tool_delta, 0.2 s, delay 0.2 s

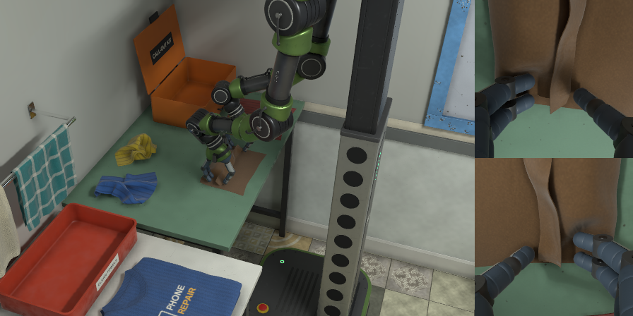R 14 1377 1889, -3 100 1, -94 -3 34, 40, tips 0 -29 145, 12 28 147, -12 28 147. L -58 1377 1693, -3 100 1, 94 3 -34, 40, tips 0 29 146, 12 -28 147, -12 -28 147. Base. Camera 1401, 1 60 80, 100 -1 0

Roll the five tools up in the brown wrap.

R500498498500500500490t500506499i500495499m500495499 L500503499500500500487t500492499i500506499m500506499 B500500500
